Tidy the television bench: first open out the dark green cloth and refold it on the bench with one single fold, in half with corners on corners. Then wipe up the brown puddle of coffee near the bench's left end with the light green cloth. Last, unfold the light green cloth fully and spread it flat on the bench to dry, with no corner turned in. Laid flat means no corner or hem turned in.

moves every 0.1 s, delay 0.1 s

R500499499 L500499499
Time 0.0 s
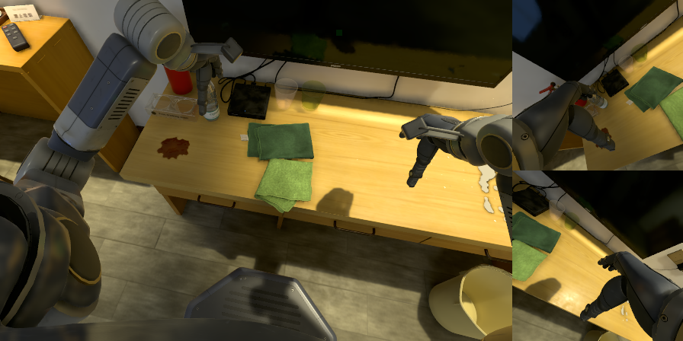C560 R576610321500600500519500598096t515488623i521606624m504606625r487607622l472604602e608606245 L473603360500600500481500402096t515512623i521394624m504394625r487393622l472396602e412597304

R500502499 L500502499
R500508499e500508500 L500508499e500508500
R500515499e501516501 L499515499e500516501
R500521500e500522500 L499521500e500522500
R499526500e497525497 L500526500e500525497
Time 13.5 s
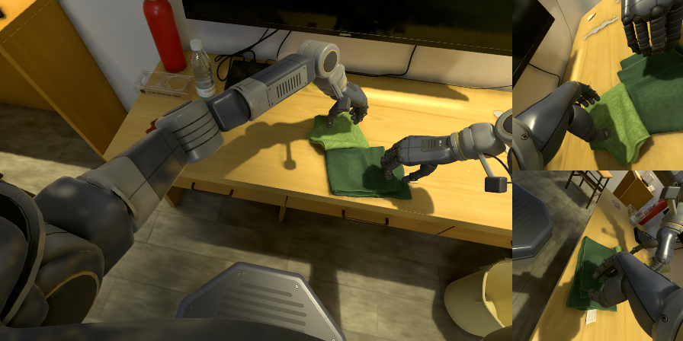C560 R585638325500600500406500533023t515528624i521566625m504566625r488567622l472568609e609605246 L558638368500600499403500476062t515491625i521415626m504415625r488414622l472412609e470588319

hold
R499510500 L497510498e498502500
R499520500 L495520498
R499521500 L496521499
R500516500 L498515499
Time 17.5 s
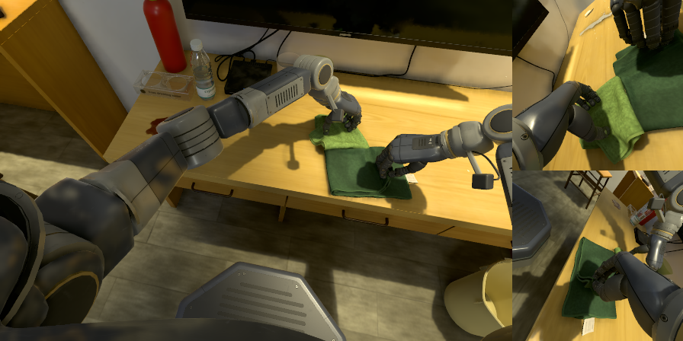C560 R582640327500600500406500533000t515547621i520560626m504557625r488552622l472555609e608605248 L557646368500600499403500476054t515488625i521418626m504419625r488424622l472422609e470591318

hold
hold
hold
hold
hold
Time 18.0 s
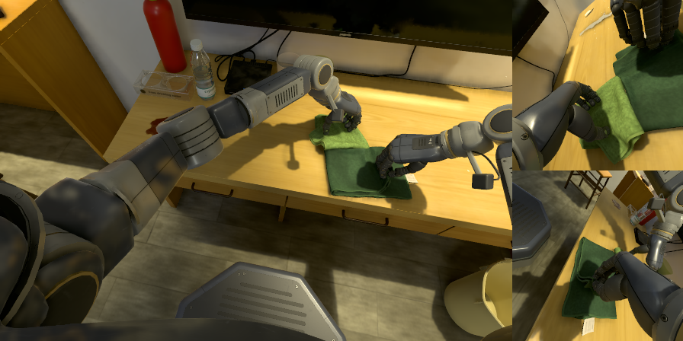C560 R582640327500600500406500533000t515547621i520560626m504557625r488552622l472555609e608605248 L557646368500600499403500476054t515488625i521418626m504419625r488424622l472422609e470591318

hold
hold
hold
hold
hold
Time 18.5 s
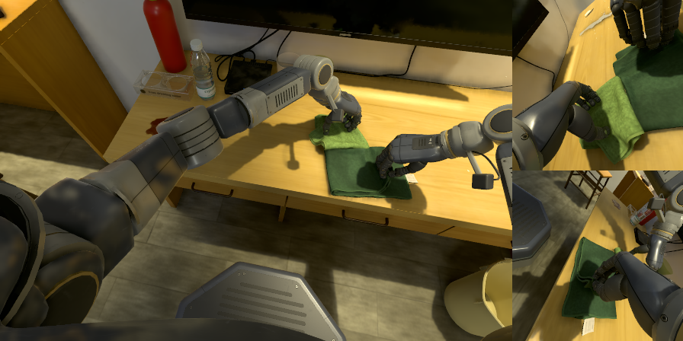C560 R582640327500600500406500533000t515547621i520560626m504557625r488552622l472555609e608605248 L557646368500600499403500476054t515488625i521418626m504419625r488424622l472422609e470591318

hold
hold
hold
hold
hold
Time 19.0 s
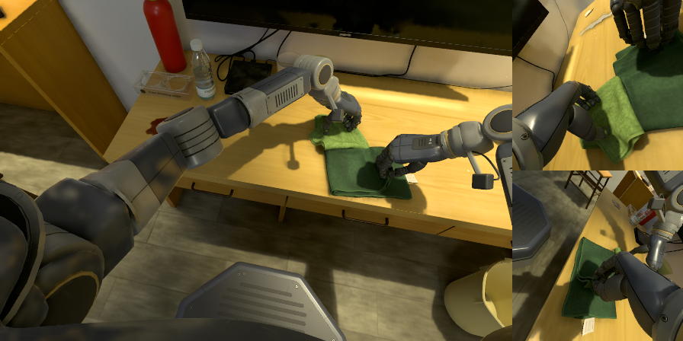C560 R582640327500600500406500533000t515547621i520560626m504557625r488552622l472555609e608605248 L557646368500600499403500476054t515488625i521418626m504419625r488424622l472422609e470591318

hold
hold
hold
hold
R483495502502499499500 L485503500
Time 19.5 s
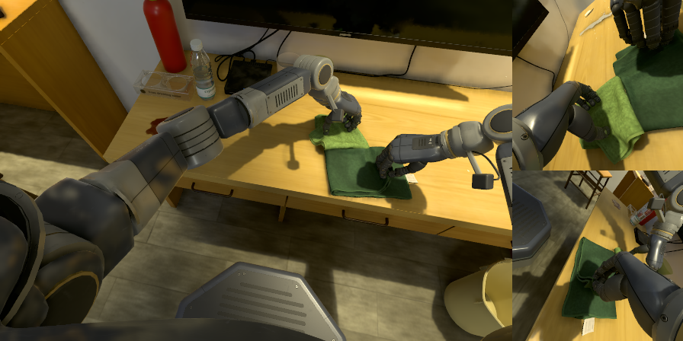C560 R582640327500600500406500533000t515547621i520560626m504557625r488552622l472555609e608605248 L557646368500600499403500476054t515488625i521418626m504419625r488424622l472422609e470591318

R466492505504499498500 L472503502
R458491506504499498500e495503507 L465503504i500501500m500501500r500501500l501501500
R459491506504498499500 L465503504t500501500m500502500
R460491505504498499500 L465503503t500501500r500501500
R460492505505499499500 L466503503r500501500l500501500
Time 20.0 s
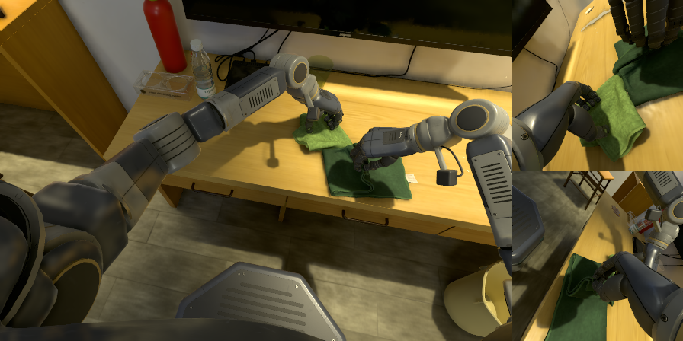C560 R563636330503600507405500530000t515547621i520560626m504557625r488552622l472555609e606607251 L543646370501600500403501476050t515485624i521419626m504420625r488425622l473423609e458595318

R459494504506499499500 L465503503t500501500i500502500
R459497502506498498500 L464503503r500501500e474506496
R459499501506498498500 L464503504m500501500l500501500
R458501500507499498500e491504510 L464503504t499501500m500502500r500501500
R459502500507499498500 L464503503l500501500
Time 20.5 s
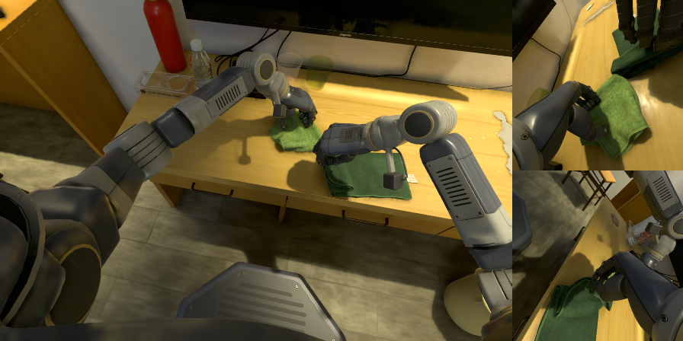C560 R541634332506598517404501527000t515547621i520560626m504557625r488552622l472555609e600610257 L525646372501600500403501476048t516484624i521420626m504421625r488426622l473424609e445599316

R459504499507498499500 L464503503i500502500r499501500
R459508499507497499500 L464503503t500501500l500501500
R461511498508498498500 L464503503r500501500
R463512498509498498500 L465503504m500501500l500501500
R465512498508498498500 L467503503t500501500r500501500e483501494
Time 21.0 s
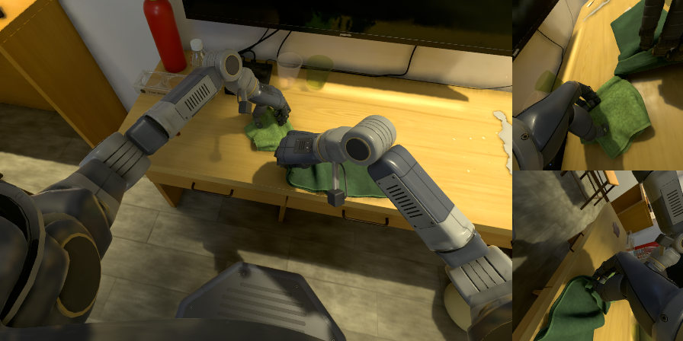C560 R519638333508595531403500524000t515547621i520560626m504557625r488552622l472555609e593613262 L507646374501600500403501476046t515482624i521421626m504422625r487427622l472425609e434603311

R469513499506499499500 L470503503
R473513500504500499500 L473503502m500501500r500501500l500501500
R477512500504500499500 L477503502i500502500
R480511500504500500500 L480503502
R487506500 L486503500m500502500
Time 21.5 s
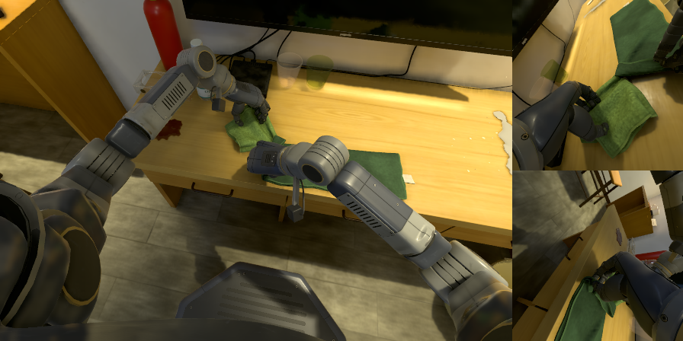C560 R503645333510591540403501523000t515547621i520560626m504557625r488552622l472555609e585617265 L493646376501600500403501476044t516481624i521421626m504423625r488428622l472427609e427603308

hold
Lt499502501
Lr500501500
Ll500501500
Lt500501500i500502499
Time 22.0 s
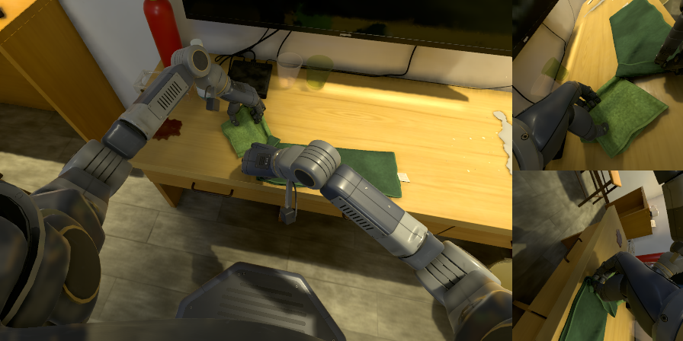C560 R501646333510590542403500523000t515547621i520560626m504557625r488552622l472555609e583618265 L491646376501600499403501476043t515481624i521422626m504424625r488429622l472427609e425603308

R501500500 Lr500501500l500501500
Lm500501500
Li500501500
hold
hold
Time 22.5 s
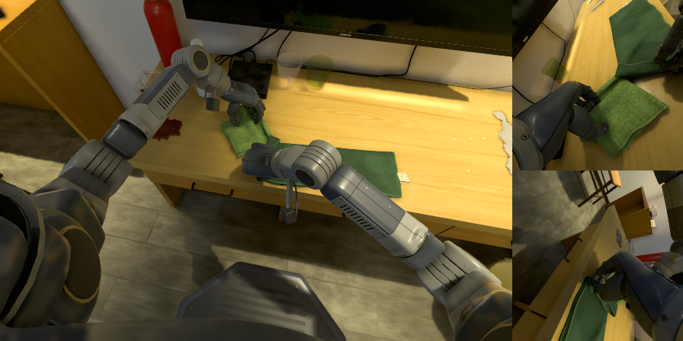C560 R502646333510590541403500523000t515547621i520560626m504557625r488552622l472555609e583618265 L491646376501600499403500476041t516480624i521424625m504425625r488430621l472428609e425603308

R499500501496500500500t504519491i500481493m500493497
R497500503492500501500t502507497i500488496m500497498r500503500l500503500
R495500504490500503500t500493502i500496499m500501500r500507500l500506500
R495500504490500503500t500486503i499500499m501503500r500507499l501506500
R493500504489500503500t500484503i499502499m501504500r500506500l500506500e497488519
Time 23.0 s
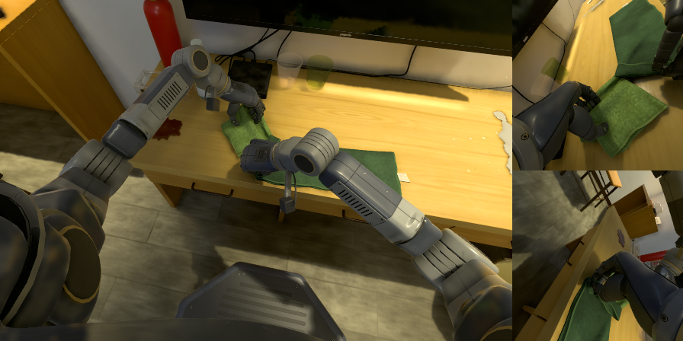C560 R500646334507595530403500523001t515543622i521559626m504558625r488557622l472559609e582616270 L491646376501600499403500476041t516480624i521424625m504425625r488430621l472428609e425603308

R490500504488500503500t500488502m500504500r500504500l500505500
R490500505489500503500t500492501i500503500r500504500
R489501504490500502500t500495500i500503500m500502500r500503500l500503500
R487500504493500502500t501497500
R486500504496500501500m500502500r500502500l500502500
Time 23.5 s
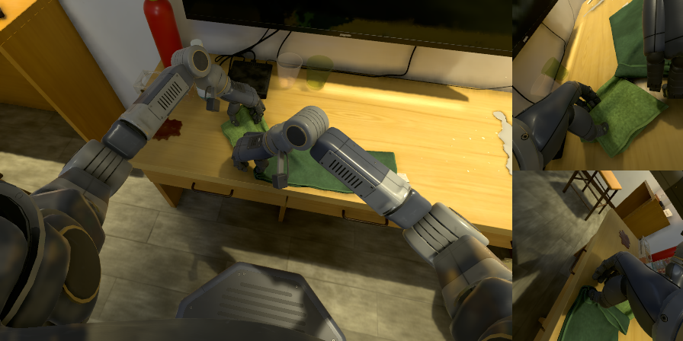C560 R494647336503599510403501523022t514526624i521563625m504563625r488564622l472566609e579610280 L491646376501600499403500476041t516480624i521424625m504425625r488430621l472428609e425603308

R486499504497500501500
R487496504497501501500i500502500m500502500r500502500l500502500 L499501499
R495479503496506502500t500502500 L499488499t499503500i500499500m499499500r500497500l500497501
R506462501496512502500 L498475498t499505500i500498500m500497500r500493500l500494500
R521463498497516501500t500502500 L495471495t500506500i500496500m500495500r500489500l501492500
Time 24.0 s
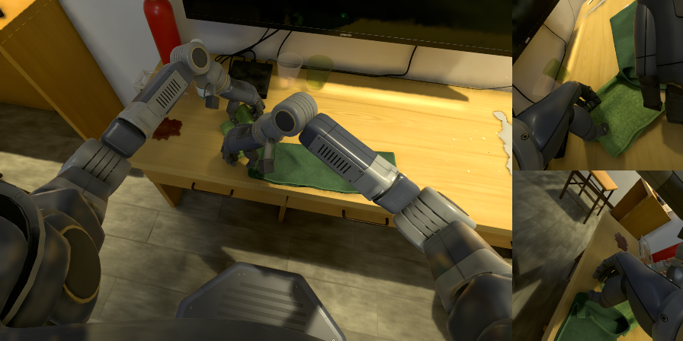C560 R489641337501600502404500529024t515526625i521566625m504565625r488566622l472568609e574607285 L491643375500600499403500476043t515482624i521423625m504424625r488428622l472426610e425603307

R533473495499517501500e522500489 L493477492t500502500i500499500m500498500r500494500l500494500
R541483494500517500500 L491483490l500497500
R547489494499518500500 L489487488t500497500i500503500m500503500r500503500l500502500e488499494
R549491493499518500500 L489489487t500493500m500501500e488500493
R550492493500517500500 L490490487t500497500i500503500m500503500r500503500e490501493
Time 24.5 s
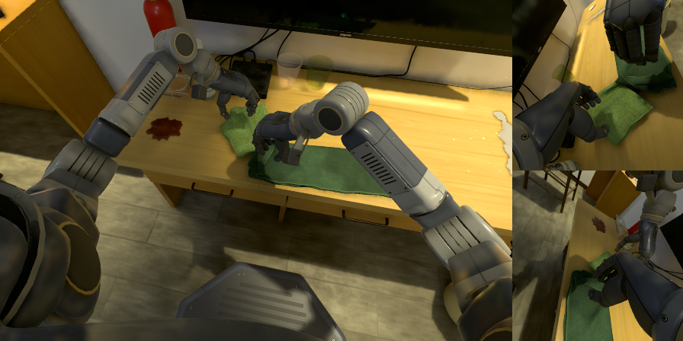C560 R510629335500600500419500559023t515528625i521566625m504566625r488566622l472568609e585608278 L486633371500600500403500476046t515484624i521423625m504423625r488422622l473420609e420602306

R550494493500517499500 L492492484t500495500m500502500r500503500l500503500
R550497493500517499500 L495495482t501487498i500507499m500505499r500504500l500505500
R550501492500517500500 L499498479t500500501i500500501m500501500l500504500
R551503491500517500500e506511465 L502500477t500493499i500505500m500503500r500504500l500504500
R551503491500517499500 L503500477t499502501i500501501
